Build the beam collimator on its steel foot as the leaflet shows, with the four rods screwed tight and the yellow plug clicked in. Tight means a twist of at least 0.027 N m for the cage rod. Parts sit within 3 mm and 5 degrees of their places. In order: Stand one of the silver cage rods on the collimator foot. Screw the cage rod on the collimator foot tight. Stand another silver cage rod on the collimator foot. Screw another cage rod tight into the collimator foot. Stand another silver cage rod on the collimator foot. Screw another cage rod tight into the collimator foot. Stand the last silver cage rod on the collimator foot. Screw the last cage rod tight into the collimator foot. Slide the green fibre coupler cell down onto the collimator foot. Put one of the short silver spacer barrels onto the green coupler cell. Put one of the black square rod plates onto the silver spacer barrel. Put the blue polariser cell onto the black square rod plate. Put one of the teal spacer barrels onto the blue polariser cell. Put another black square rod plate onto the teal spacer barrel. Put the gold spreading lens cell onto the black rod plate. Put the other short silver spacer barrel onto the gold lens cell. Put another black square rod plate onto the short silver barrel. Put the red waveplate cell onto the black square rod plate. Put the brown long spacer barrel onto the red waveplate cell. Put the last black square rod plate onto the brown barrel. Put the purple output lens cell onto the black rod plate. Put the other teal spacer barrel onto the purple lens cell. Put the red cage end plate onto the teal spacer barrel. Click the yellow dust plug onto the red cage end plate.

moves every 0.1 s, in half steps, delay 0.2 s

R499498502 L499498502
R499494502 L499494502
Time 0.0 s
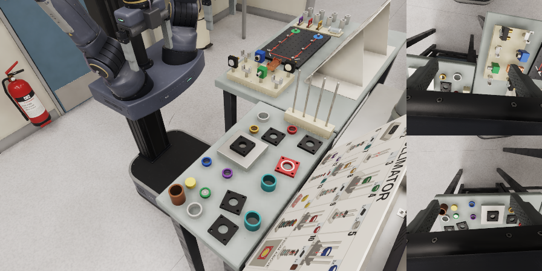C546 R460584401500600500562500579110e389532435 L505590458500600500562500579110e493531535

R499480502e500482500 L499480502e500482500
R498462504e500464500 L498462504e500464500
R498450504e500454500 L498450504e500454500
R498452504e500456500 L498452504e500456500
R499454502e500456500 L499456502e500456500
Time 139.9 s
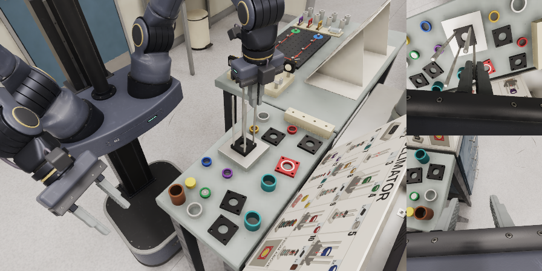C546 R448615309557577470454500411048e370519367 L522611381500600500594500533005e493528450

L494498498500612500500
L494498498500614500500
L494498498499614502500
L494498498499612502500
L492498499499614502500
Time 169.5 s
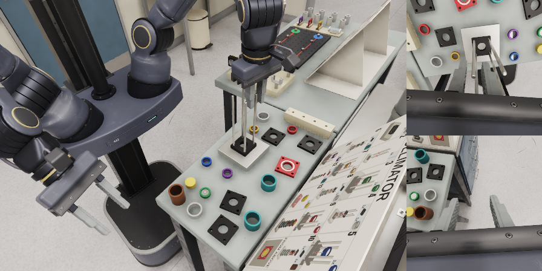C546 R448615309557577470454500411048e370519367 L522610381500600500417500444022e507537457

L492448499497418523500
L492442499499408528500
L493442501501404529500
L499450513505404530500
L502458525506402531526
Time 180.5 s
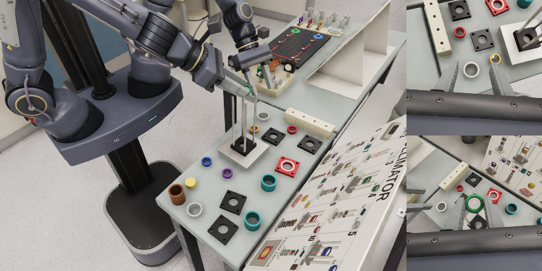C546 R516598381576564501501500400029e406520400 L534630418528578444411499454048e480521480

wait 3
R496500500
hold
R496504500
R497506501
R498508499
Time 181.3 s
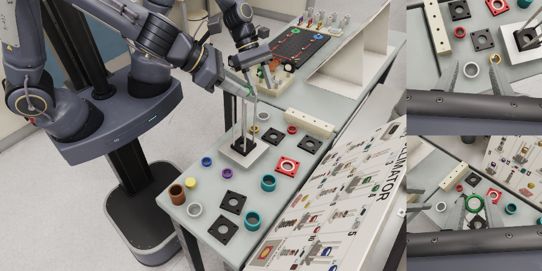C546 R516599381576564501501500400029e406520400 L534630418528578444411499454048e480521480

R498506499
R496506500
R496506500
R496508500
R497508501
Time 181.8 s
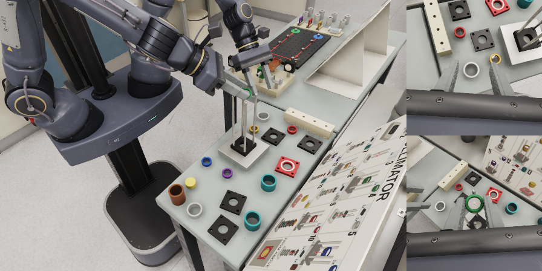C546 R516601381576564501501500400029e407520398 L534630418528578444411499454048e480521480

R497508501
R496506498
hold
hold
hold
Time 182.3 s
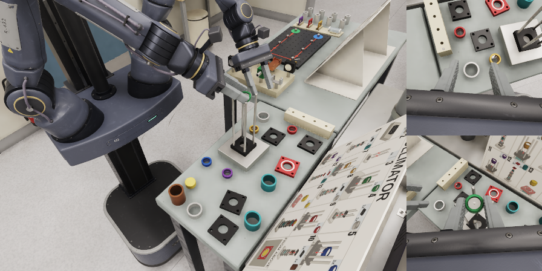C546 R516603381576564501501500400029e408521395 L534630418528578444411499454048e480521480

R497512501
R497526501
R498532499 L498498499
R498532499
R496536500500498500500
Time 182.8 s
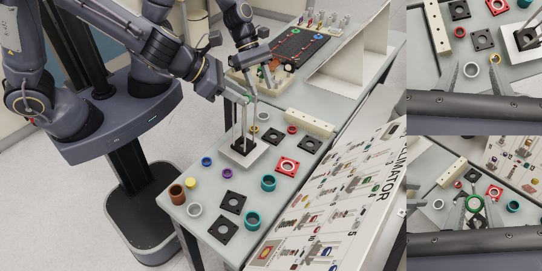C546 R516606381576564501501500400029e409521392 L534630418528578444411499454048e480521480

R494542500
R496548498
R498552499
R498560499
R498560499
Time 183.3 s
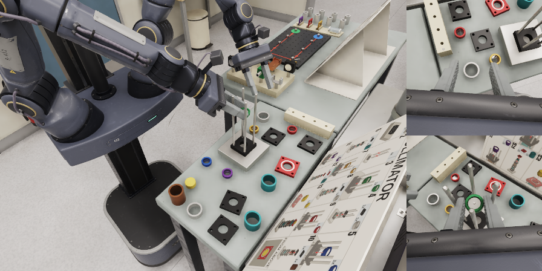C546 R516617381576565501502499400029e412528368 L534630418528578444411499454048e480521480

R497560501
R497562501
R498558499
R498550499
R496540498
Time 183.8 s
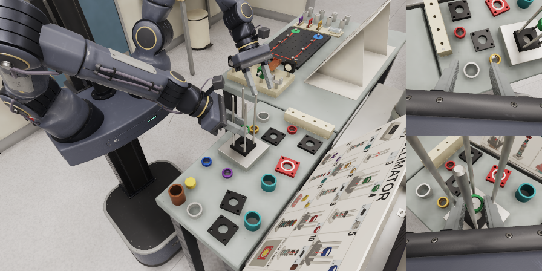C546 R516633381576565501502500400029e420543352 L534630418528578444411499454048e480521480

R496532498
R498520499
R498510499
hold
hold
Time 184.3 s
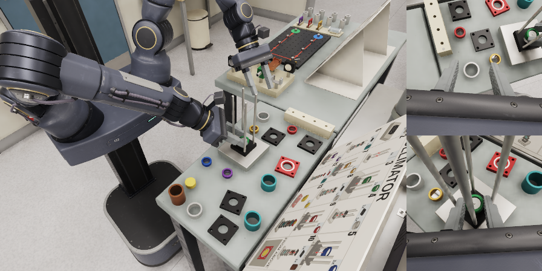C546 R516643381576565501502500400029e424552346 L534630418528578444411499454048e480521480

hold
hold
R496498500
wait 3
R497498501
R497500501
R497502501
R497502501
R497504501
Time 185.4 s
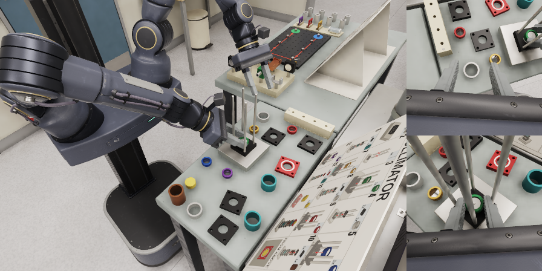C546 R516644381576565501502500400029e425553346 L534630418528578444411499454048e480521480

R497504501
R497504501
hold
hold
hold
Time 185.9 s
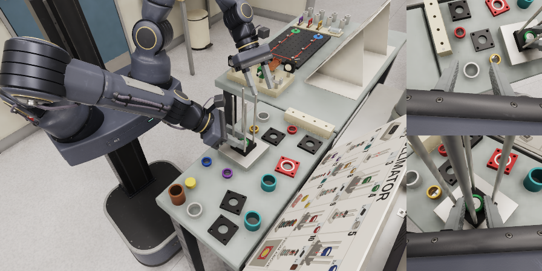C546 R516646381576565501502500400029e425554346 L534630418528578444411499454048e480521480

R496498498500500500514
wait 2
R497498501
R498498499499502497497
hold
R498498499500502500500
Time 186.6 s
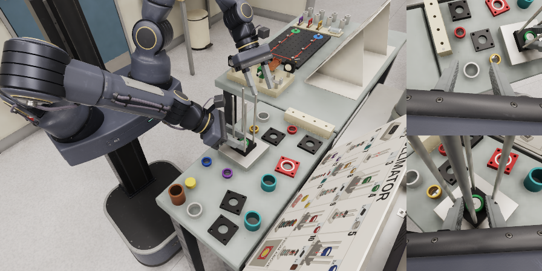C546 R516646381576565502503500400034e425554345 L534630418528578444411499454048e480521480

R498498499500502500506
hold
hold
hold
hold
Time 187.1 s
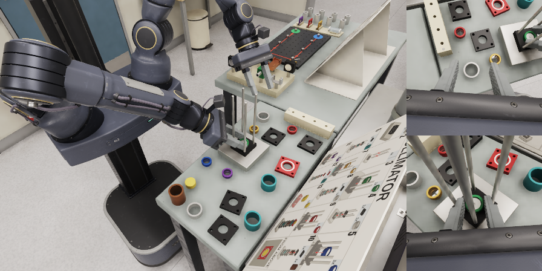C546 R516646381577564501501500400030e425555345 L534630418528578444411499454048e480521480

hold
R494498500
R489498500
R487498499
R485496500
R483496499
R485498500
R487498499
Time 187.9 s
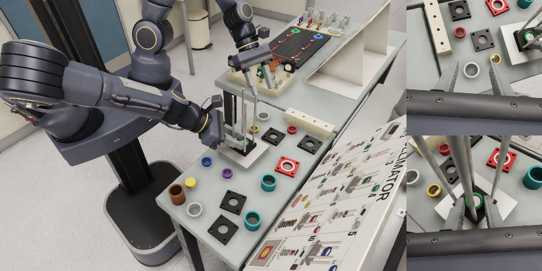C546 R514645381577564501501500400030e424554344 L534630418528578444411499454048e480521480

hold
hold
hold
R487496501
R474494500
R459488500
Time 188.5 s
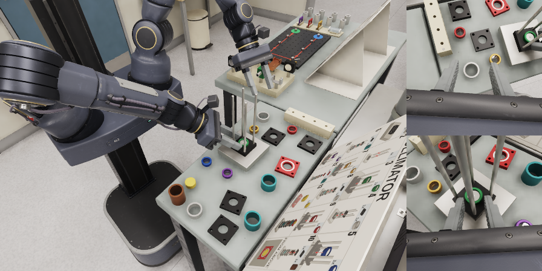C546 R512645381577564501501500400031e423554343 L534630418528578444411499454048e480521480

R448484495
R447478476500506500500
R453476452500514500532
R462480430500520500500
R474482413501524498500e455478489
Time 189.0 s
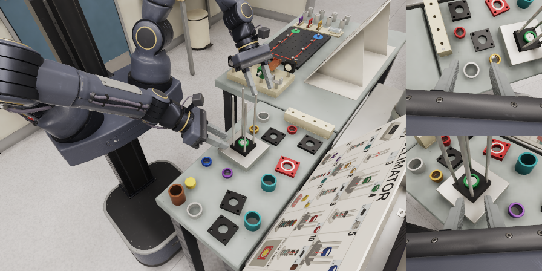C546 R502642379577564500500500400031e415550340 L534630418528578444411499454048e480521480

R486482405499530497500
R495480404499532497500
R501480405498534499500
R504480408500534500500 L497500501
R506478409499534497500 L497510501
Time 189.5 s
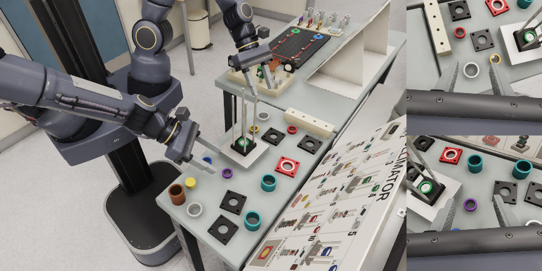C546 R496637356575563481476500403063e404544338 L534630418528578444411499454048e480521480

R504478413499532497500 L497524501501500498500
R503480416498532499500 L498538499e540522508
R501482425498530499500 L497546501e551530513
R501486442498522499500 L497542503e547528511
R501488452499518497500 L497534501e539524506
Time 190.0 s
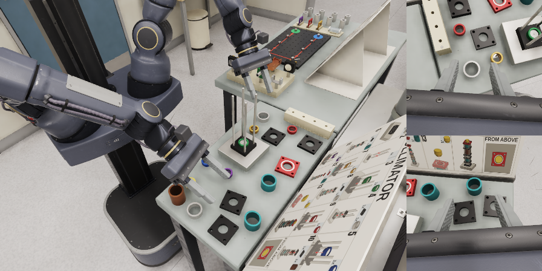C546 R497632332567562459448500415063e403542341 L534635417528578444411500454048e485524480

R499492467501512498500 L498522499e526516500
R497494481500508500500 L498512499
R498494490 L496504500
hold
hold
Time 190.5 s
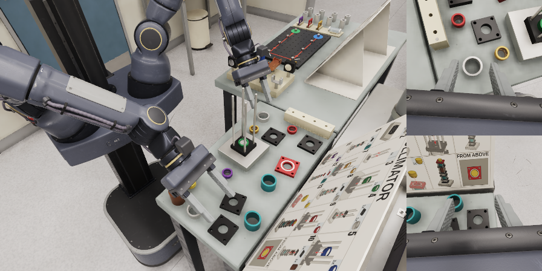C546 R497629320560562449435500424063e404541341 L534643418528578444411500454048e494529482

hold
L500514500
L500528500
L500536500
L500536500
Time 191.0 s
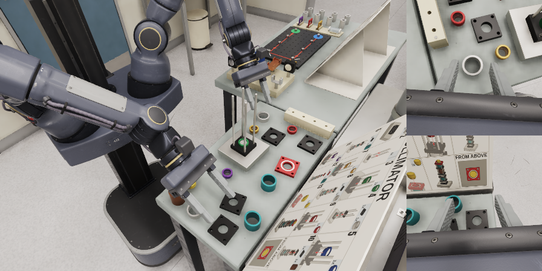C546 R497629320560561449435500424063e404541341 L534645418528578444411500454048e495530481

L499530502
L499522502
L497514501
L497508501
hold
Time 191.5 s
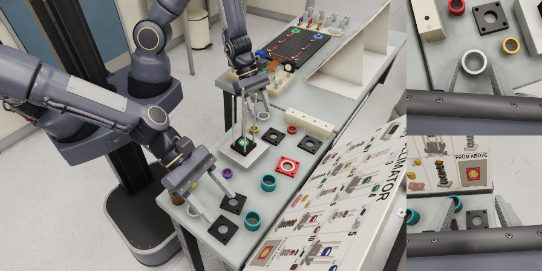C546 R498629320560561449435500424063e404541341 L534654418528578444411500454048e503535475

L498500499
hold
hold
L497498501500500500497
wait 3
L497498501500500500497
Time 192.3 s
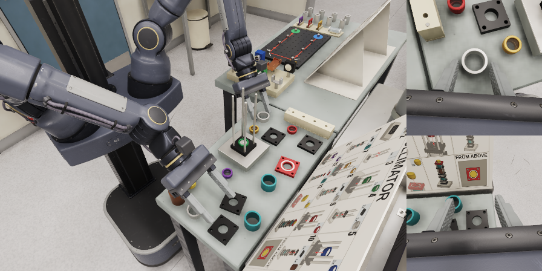C546 R498629320560561449435500424063e404541341 L534655418528578444411499454048e505536475

L497498501500500500497
L497498501500500500497
L498498499500500500497
L498498499501500498497
hold
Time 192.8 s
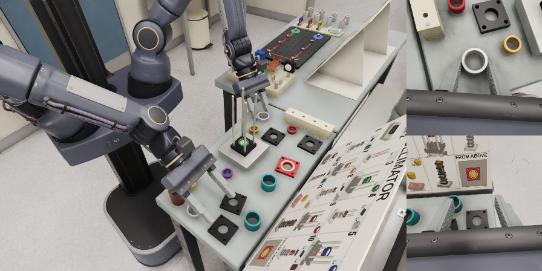C546 R498629320560561449435500424063e404541341 L534655418528578444411499454040e504536475

L497498501500500500497
hold
hold
hold
L498482499
